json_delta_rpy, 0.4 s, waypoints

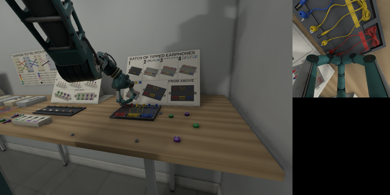R 223 491 29, 4 7 -100, -100 4 -4, 5, tips 0 -11 136, 10 6 136, -9 5 136. Base. Camera 195 -172 255, 20 93 -30, 97 -24 -10

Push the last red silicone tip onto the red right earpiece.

{"arm": {"position": {"x": -1.1, "y": -6.4, "z": -20.5}, "rotation": {"roll": 4.7, "pitch": -2.6, "yaw": -0.1}, "grip": 0.00, "thumb": {"thumb_x": 0.0, "thumb_y": 5.6, "thumb_z": 0.0}, "index": {"index_x": -6.4, "index_y": -4.1, "index_z": -1.2}, "middle": {"middle_x": 6.2, "middle_y": -3.5, "middle_z": -1.2}}}
